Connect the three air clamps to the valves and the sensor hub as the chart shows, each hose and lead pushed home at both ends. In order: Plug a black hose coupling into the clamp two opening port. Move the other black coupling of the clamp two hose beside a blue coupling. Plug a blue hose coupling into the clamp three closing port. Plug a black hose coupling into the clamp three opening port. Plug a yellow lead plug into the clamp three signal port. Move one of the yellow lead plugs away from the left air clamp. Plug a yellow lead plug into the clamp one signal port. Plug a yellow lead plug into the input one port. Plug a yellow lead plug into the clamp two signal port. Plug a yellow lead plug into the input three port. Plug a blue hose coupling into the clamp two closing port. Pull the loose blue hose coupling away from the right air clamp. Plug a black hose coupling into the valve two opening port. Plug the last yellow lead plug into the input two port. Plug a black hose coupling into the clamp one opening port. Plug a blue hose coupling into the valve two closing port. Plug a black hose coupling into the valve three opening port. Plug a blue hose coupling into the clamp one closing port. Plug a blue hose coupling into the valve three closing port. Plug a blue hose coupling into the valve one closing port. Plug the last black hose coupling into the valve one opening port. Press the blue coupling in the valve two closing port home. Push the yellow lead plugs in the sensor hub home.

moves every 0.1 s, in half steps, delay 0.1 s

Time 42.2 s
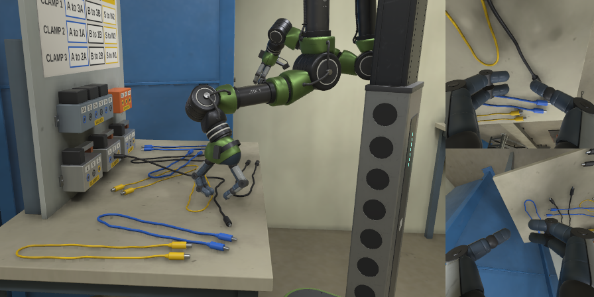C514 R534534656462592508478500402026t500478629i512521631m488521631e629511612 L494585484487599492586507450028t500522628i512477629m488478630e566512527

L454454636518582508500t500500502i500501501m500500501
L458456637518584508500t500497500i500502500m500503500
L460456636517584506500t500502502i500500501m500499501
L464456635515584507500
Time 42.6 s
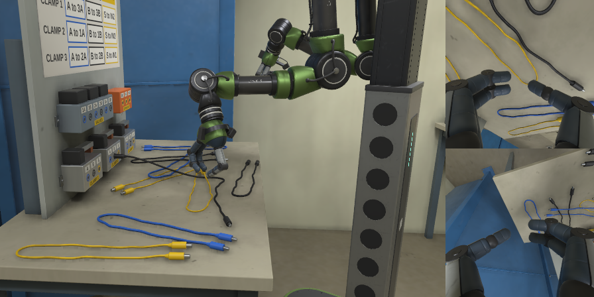C514 R534534656462592508478500402026t500478629i512521631m488521631e629511612 L486578507483598508555516418024t500520628i512479630m488480630e572511524

L466456634515584505500t500502501
L468456635513584506500
L468456635511586507500
L470456634509586507500
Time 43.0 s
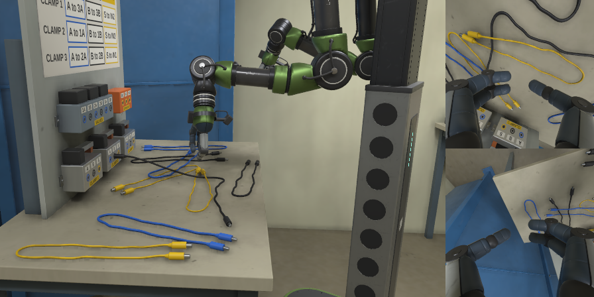C514 R534534656462592508478500402026t500478629i512521631m488521631e629511612 L480571529487597522512523403026t500522629i512479630m488479631e570511520

L473456636507586508500
L475454637507584508500
L479454635505584509500
L479454635503584509500
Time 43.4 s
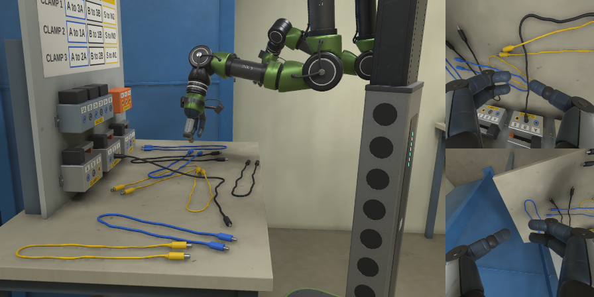C514 R534534656462592508478500402026t500478629i512521631m488521631e630511612 L476564551496596529465526410026t500522629i512479630m488479631e564512519

L484454636502584510500
L484454638500584511500
L488454636500584513500
L491454638501584515500
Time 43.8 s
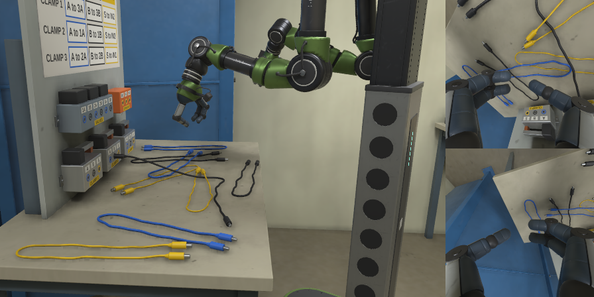C514 R534534656462592508478500402026t500478629i512521631m488521631e630511612 L473556573505596529427523436026t500522629i512479630m488479631e554513523

L496454636500584517500
L501454636500582517500
L505454637499582520500
L511454634499580520500
